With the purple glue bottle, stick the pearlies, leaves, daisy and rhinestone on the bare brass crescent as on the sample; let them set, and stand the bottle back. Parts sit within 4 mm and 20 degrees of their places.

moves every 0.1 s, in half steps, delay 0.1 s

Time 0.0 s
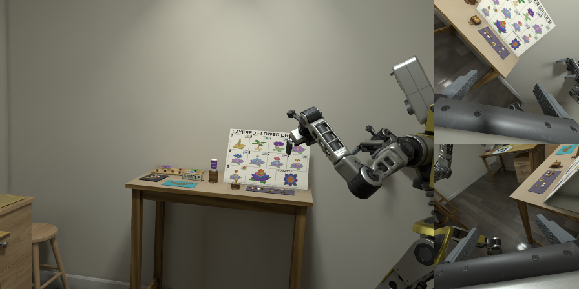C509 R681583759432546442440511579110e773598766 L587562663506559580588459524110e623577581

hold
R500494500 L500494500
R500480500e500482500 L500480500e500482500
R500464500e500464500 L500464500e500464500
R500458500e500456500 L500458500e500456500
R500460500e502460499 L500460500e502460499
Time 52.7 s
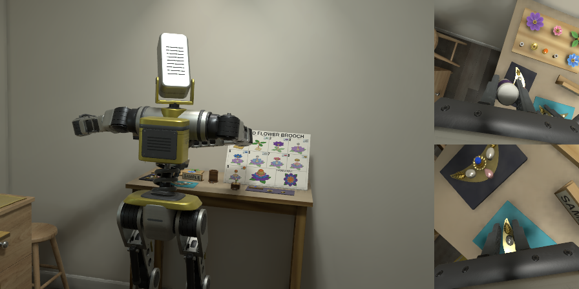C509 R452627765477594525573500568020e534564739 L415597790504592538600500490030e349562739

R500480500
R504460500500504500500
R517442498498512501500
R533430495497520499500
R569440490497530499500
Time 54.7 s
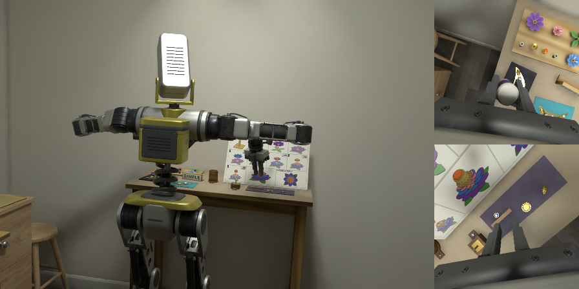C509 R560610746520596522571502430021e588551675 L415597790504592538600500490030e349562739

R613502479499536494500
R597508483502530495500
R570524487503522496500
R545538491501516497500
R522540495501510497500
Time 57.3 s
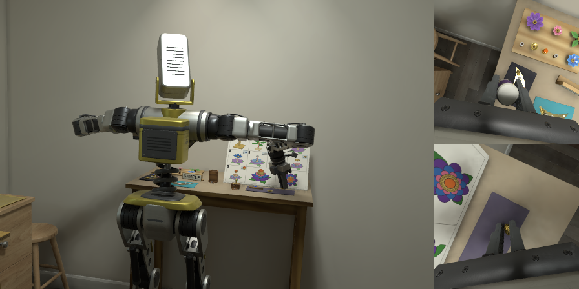C509 R587621740530594515548499412012e588551665 L415597790504592538600500490030e349562739

R441442512495448498500
R420462518496440497500e504492516
R410482521496438496500e503496528
R411494520496438493500e502502535
R414500516496440493500e499504538
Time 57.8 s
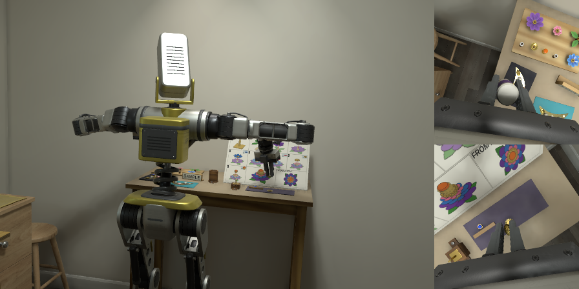C509 R568609745522594525586493449012e588549667 L415597790504592538600500490030e349562739

R417500517496440493500e500502540
R419502516496438493500
R420500515494438492500
R422500514494440492500
R424500514494440492500
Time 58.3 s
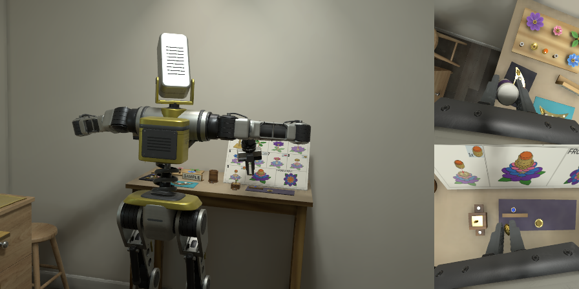C509 R545610749513594531599484506012e588550679 L415597790503592538600500490030e349562739

R426502513492438493500
R426500513490438494500
R425500511489440496500e480494562
R427500510489440496500e477492561
R427500510489438496500e472498561
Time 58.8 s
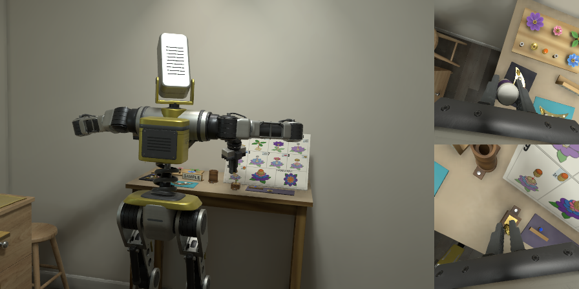C509 R524610753502596527577482561012e583551696 L415597790503592538600500490030e349562739

R424500509488438499500e470500560
R424502509487440502500e465498560
R424502509487440505500e462502557
R422500510487440506500e455502558
R421500508489440510500
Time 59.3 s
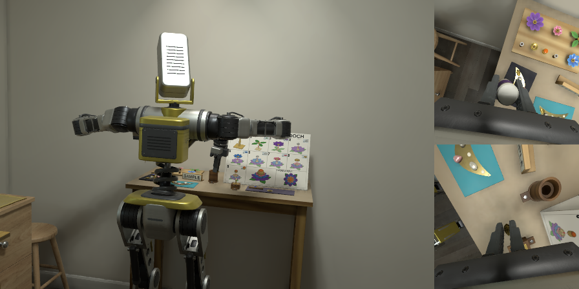C509 R503610756489599512530492595012e574550713 L415597790504592538600500490030e349561739

R417500508488440513500
R413498510489440514500
R412510508490442516500
R420522509493446517500
R443538506496456515500
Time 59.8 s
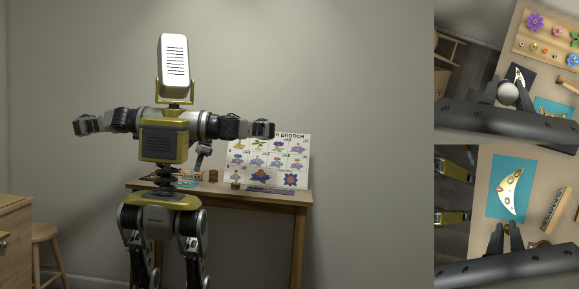C509 R479612758475596491474502596012e558554728 L415597790503592538600500490030e349562739

R466548504500468513500
R485546501500480509500
R496536500500490504500
R500520500
hold
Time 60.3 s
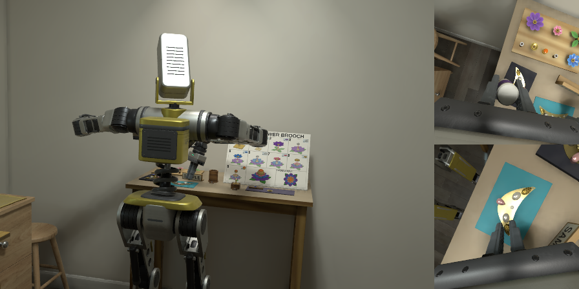C509 R473622759470594484453500588012e551563732 L415597790504592538600500490030e349562739

hold
hold
R502510499502496499500
R503520501500494500500
R501520502
R500512500
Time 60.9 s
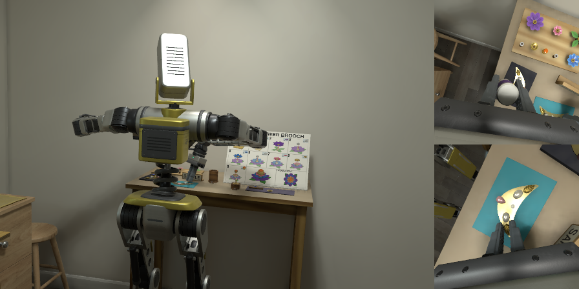C509 R473625759470594483451500587012e551564731 L415597790504592538600500490030e349562739

R499508498
R500506500502500499510
R500504500500500500505
hold
hold
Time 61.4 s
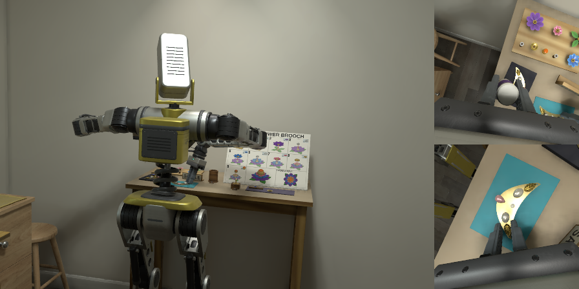C509 R473627759470594483451500587017e550565731 L415597790504592538600500490030e349562739

R500496500
R500482500502502499500
R503462501501504497500
R513444500504514491500
R531434500508524485500
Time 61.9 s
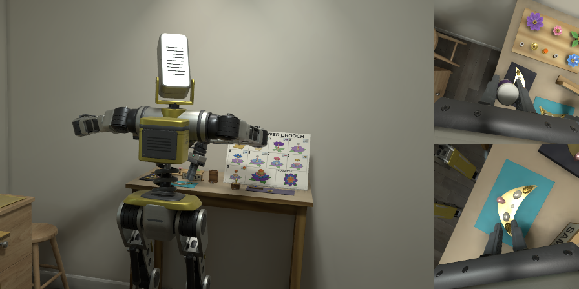C509 R474621759471595485453500588017e551563732 L415597790504592538600500490030e349562739

R564442494512536480500
R593458489517544476517e562444462
R605478485521550476500 Le500498500
R606494487523552479500
R606500487524552486500
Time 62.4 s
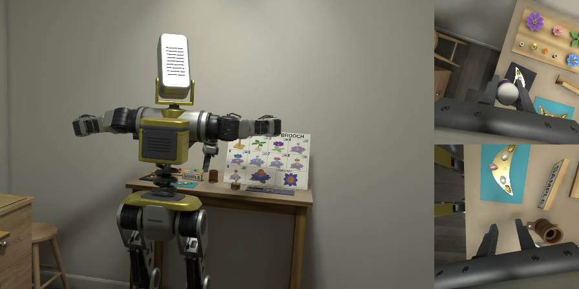C509 R492610757488599506485493599034e564549724 L415597790504592538600500490030e349562739

R605502485522554491500
R603500486521556498500
R602500485522556504500
R602498485520554512500
R604498484518554518500
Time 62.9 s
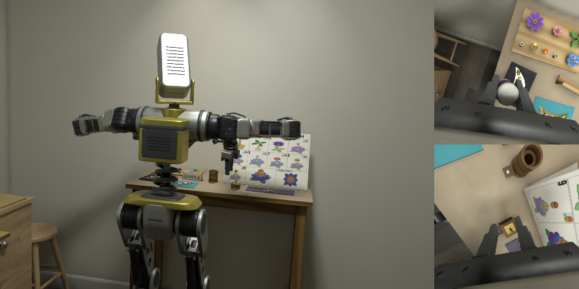C509 R524610752503595532540470586034e582549700 L415597790504592538600500490030e349562739

R603500482514552524500
R603500482511550530500
R605498481506548535500
R606500480503544537500
R598502482501536533500
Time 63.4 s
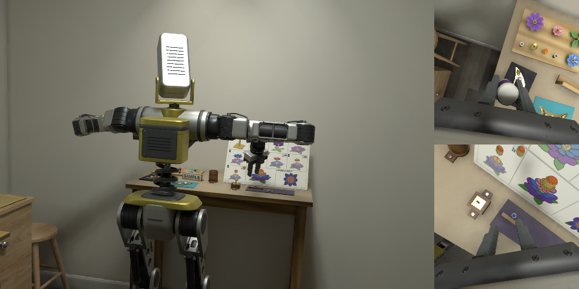C509 R553609747495591541582481553034e588549664 L415597790504592538600500490030e349562739

R583508483500530527500
R561526487499524521500
R538540492500518513500
R519540497500510509500
R506532499500504504500
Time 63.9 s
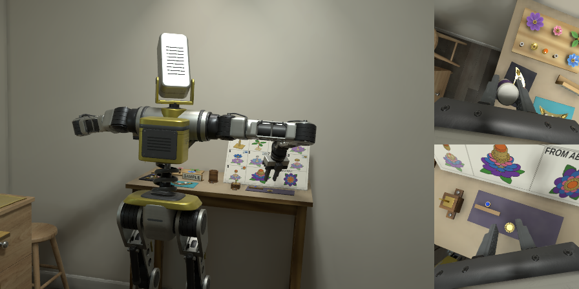C509 R570616743486588544595499532034e586547650 L415597790504592538600500490030e349562739

R500520500500502500500
hold
hold
hold
R499514498
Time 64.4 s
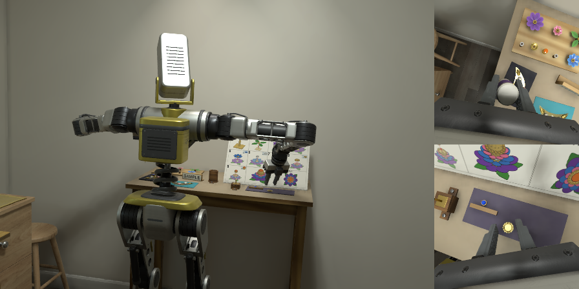C509 R571619743486588545595500530034e586548651 L415597790504592538600500490030e349562739

R497528499
R498530501
R500524500
R501516497
R500508500
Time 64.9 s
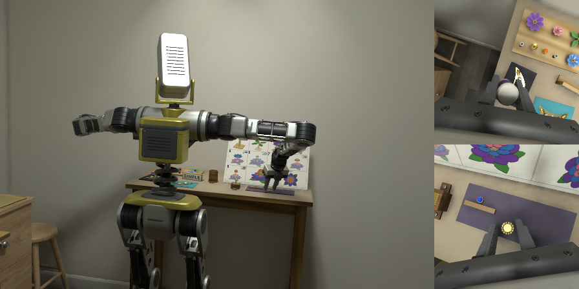C509 R570625743486588544595500530034e587548653 L415597790504592538600500490030e349562739

R500504500
R500502500500500500487
hold
hold
hold
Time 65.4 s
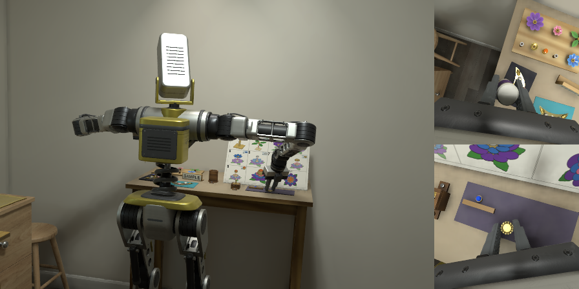C509 R570626743486588545595500530024e587548653 L415597790504592538600500490030e349562739

R500498500
R500482500500500500496
R498464501
R489446501498498496500
R475436504496496491500
R442442509494494487500
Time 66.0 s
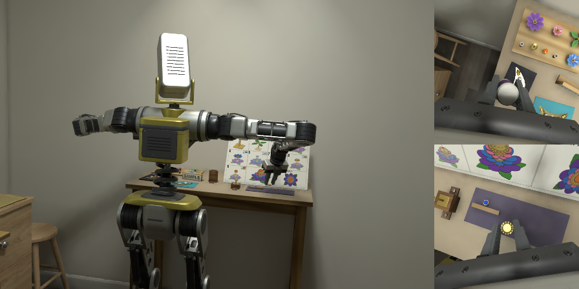C509 R569617743487589544595498531024e586548651 L415597790504592538600500490030e349562739

R410458512492492484500
R391478515490490480500
R383494516487490479500e508510623
R379502518489490483500e496504643
R379502518491488487500e477502650
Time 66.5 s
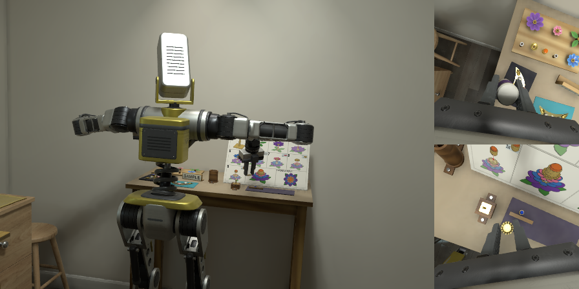C509 R542609747499594535591486540024e588550670 L415597790503592538600500490030e349562739

R376502515492486493500e463506644
R374500516493484499500e450508632
R372500517496482506500e440506617
R370500518499482512500
R370500518504482516500
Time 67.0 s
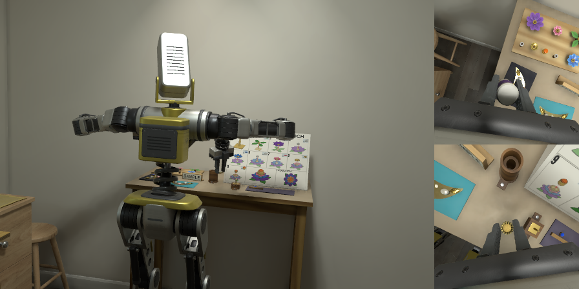C509 R507610753497596530583486554024e577551708 L415597790503592538600500490030e349562739

R370500518505482520500
R373498519506484521500
R382500519506486521500e438518551
R399512517507486519500
R418526515508490516500
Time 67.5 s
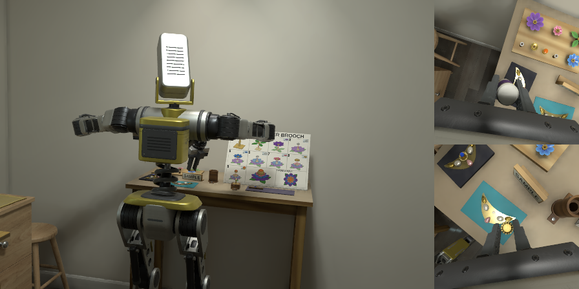C509 R473610758476592532576497565024e559556728 L415597790503592538600500490030e349562739

R446540509506492513500
R473548505504494507500
R489544501
R497532499501498502500
R500518500
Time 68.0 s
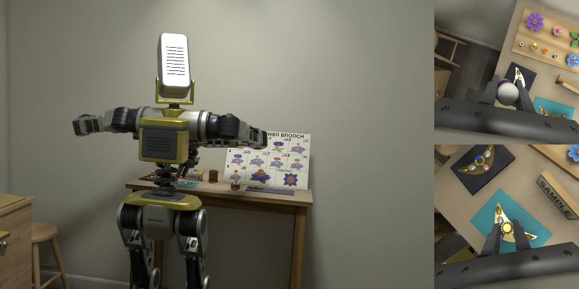C509 R462620760468589534572500569024e551565731 L415597790504592538600500490030e349562739

hold
hold
hold
R503510501
R503520501
R503520501
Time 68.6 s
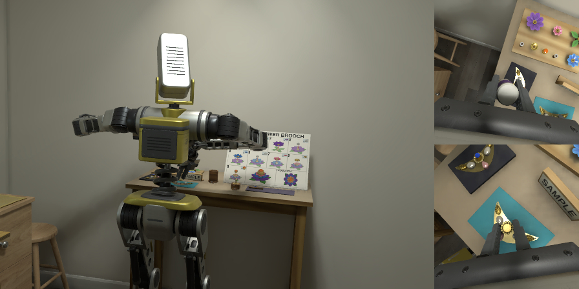C509 R462623760467588534572500570024e551567730 L415597790504592538600500490030e349562739

R502514499
R500508500
R500506500500502500510
R500504500500500500506
R498502501500500500500
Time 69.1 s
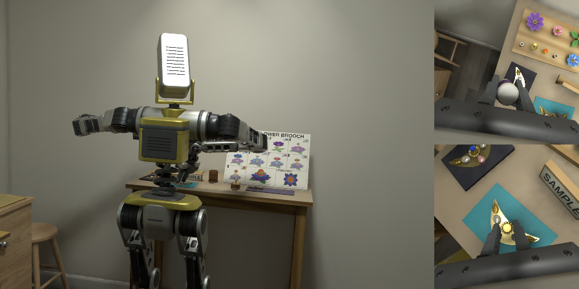C509 R463626760467588534572500569034e551569730 L415597790504592538600500490030e349562739

hold
R500498500 L502500499
R500482500 L516500492
R503460501497502499500 L531502482500504500500
R518442500496510497500e508458507 L549502473500512500500
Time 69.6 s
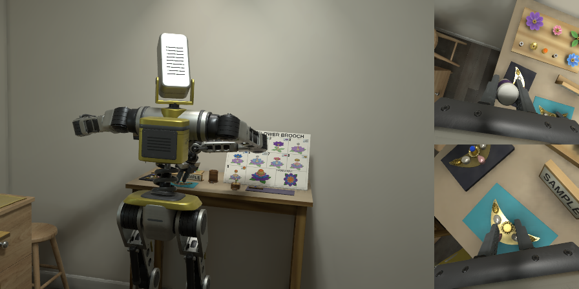C509 R463626760468588534572500569030e551569730 L415597789503592538600500491030e350562740

R536432500495518494500 L563504466498518501500
R573442499490524489500 L576504460498524501500
R608460497489530488491 L582506454497530499500
R630482495491538487500 L584504453497534499500
R637496496491542487500 L582504454500534500500
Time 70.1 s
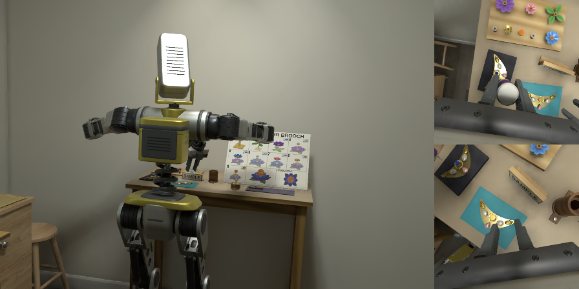C509 R475611760478592533582499557030e560557727 L432598780509593536597500475030e360567748

R640500497494544487500e570482429 L582504454500534500500
R640502497496544491500e564478423 L581504457500532500500
R637502496498544496500 L577508457502530499500
R635500497500542500500 L570514460501526497500e552510519
R631500497502538504500 L553524471501520497500
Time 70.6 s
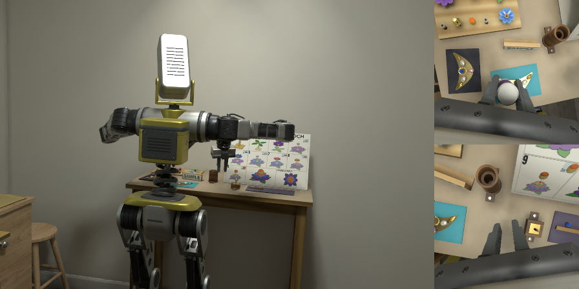C509 R517610758501595532598493516021e579553705 L456600766521593531582500443030e377572757

R623502496503534505500 L533536481502512499500
R610504496503528505500 L517538489500506500500
R596508499503524505500 L507530496
R570524501502518504500 L500516500
R545540500501512502500
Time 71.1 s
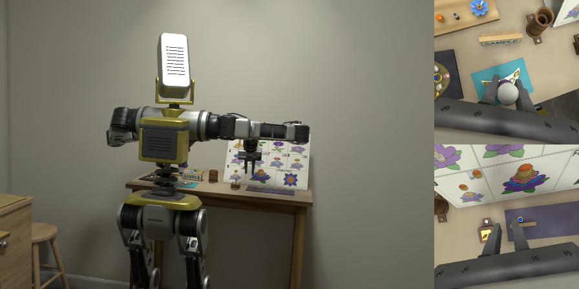C509 R549610757506594532599499485021e587551681 L465608762525592529576500435030e383575757

R521542498501508502500
R506534499
R500518500
hold
R500500500
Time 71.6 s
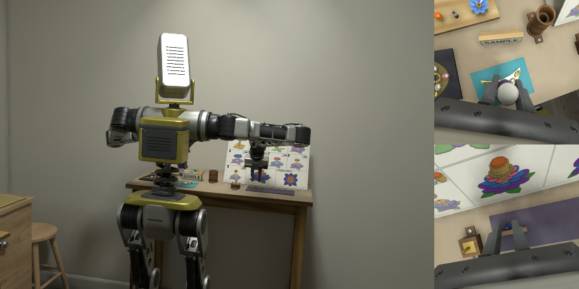C509 R555619757507594533598500479021e588553678 L465609762525592529576500435030e382576757

hold
R500502500 L500502500
R500516500 L500510500
R500528500 L499518498
R500528500 L499518498
R500524500 L499514498
R500516500
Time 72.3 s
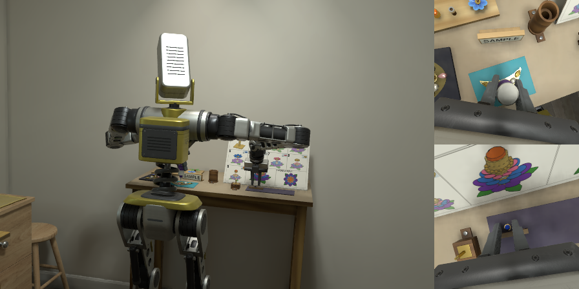C509 R555623757507594532598500479021e587555679 L465611761525592529576500435030e382577756

R500510500 L500498500
L500478500
R500502500500500500488 L496458502500498500500
L475444508500490500500
L452442515498480501500
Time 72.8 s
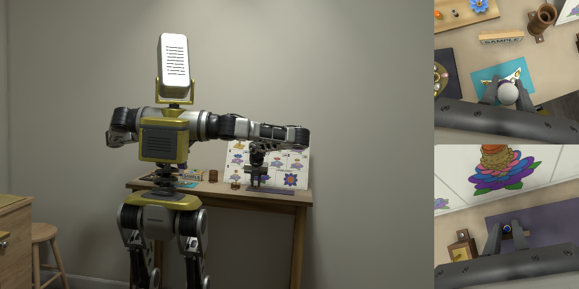C509 R555627757507594533598500479012e587555679 L464608761525592529576500435030e382576757

L427460523498472501500
R500500500500500500497 L412482526498468501500
L409494528498468501500
R500498500 L412496526500468500500
R500484500 L412494526501468502500
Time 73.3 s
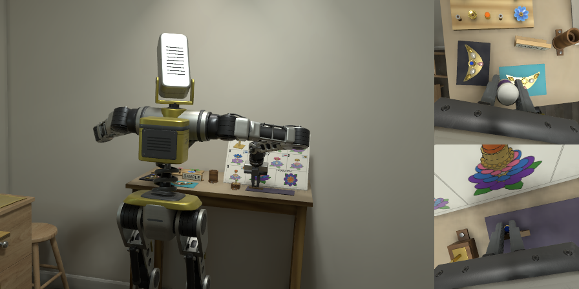C509 R555627757507594533598500479012e587555679 L445599768517593533590499457030e367569752

R498464501 L411494527501468502500
R489446501499494498500 L417494526503472501500
R474436502499488498500 L426494522502476499500
R443442502499484498500e497484526 L438496520500482500500
R411456502498480496500e491486554 L454496514501490502500
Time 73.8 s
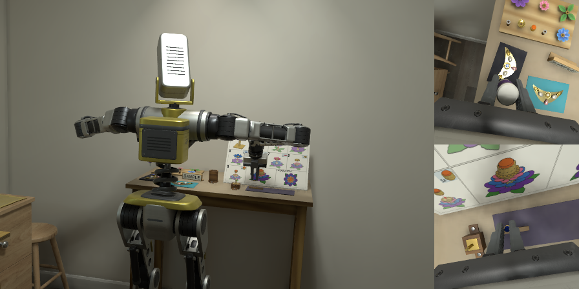C509 R553618757506594532598500482012e588553679 L423597774507592538598500481030e349564739

R390476504498476496500 L475498508501496502500
R379492505496474497500
R377500504496472497500
R377500504499470498500 L500500500
R374500503500468500500
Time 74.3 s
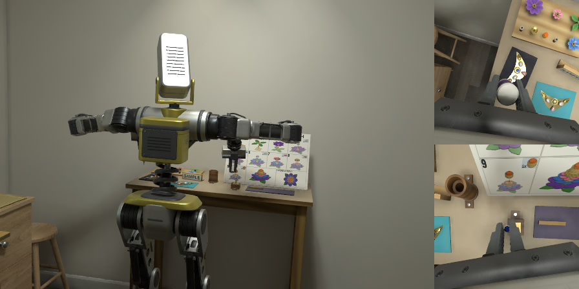C509 R526609758502595532600497504012e581553700 L415597777504592538599500488030e346561735

R374500503499468503500e436502590
R375500505499470503500
R377500504499470503500
R380500502500472504500
R389500502501476506500 L500500500
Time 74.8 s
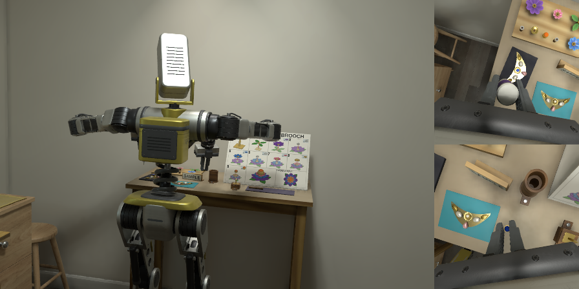C509 R488610759492595530593497536012e562555725 L415597777504592538599501488030e346561735

R404510501500480504500
R420522502502484504500
R447534502502488504500
R471544501501490502500
R488540499501494502500
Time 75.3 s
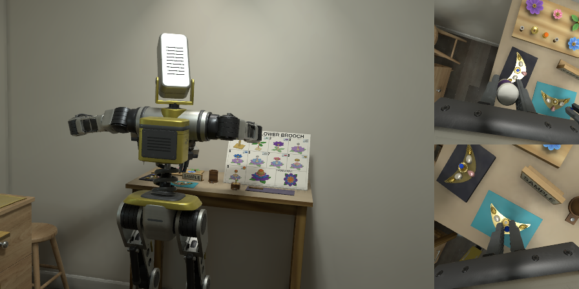C509 R464613760484595528586500551012e544560736 L415597777504592538599501488030e346561735

R497532499e499510498
hold
R501504502
hold
hold
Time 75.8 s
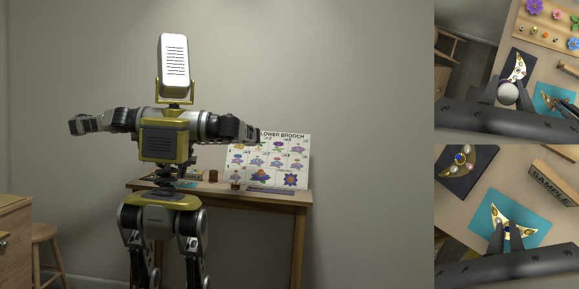C509 R462621760482594528584500554012e543563736 L415597777504592538599501488030e346561735

R502510499
R503520501
R503520501
R500516500
R500510500
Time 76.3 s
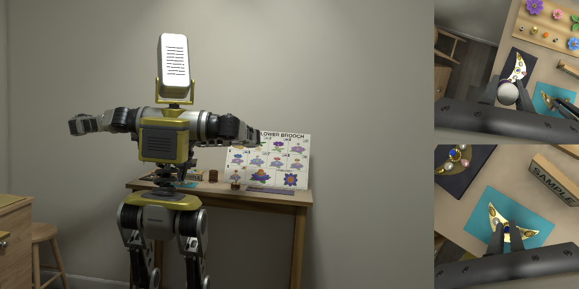C509 R462625760482594528584500554012e543564735 L415597777504592538599501488030e345561735

R500506500500500500506
hold
hold
hold
R500498500
R500484500
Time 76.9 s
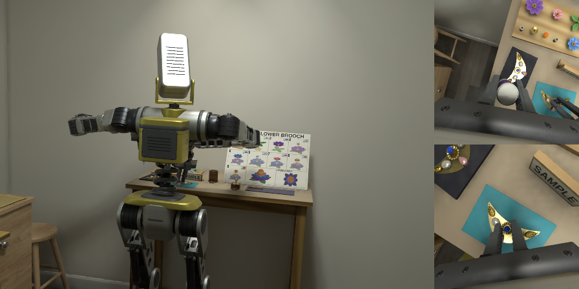C509 R462626760482594528584500554018e543565735 L415597777504592538599501488030e345561735

R500464500
R504444500500506500500
R513430500499512498500
R539422498499520498500
R569426494497526499532
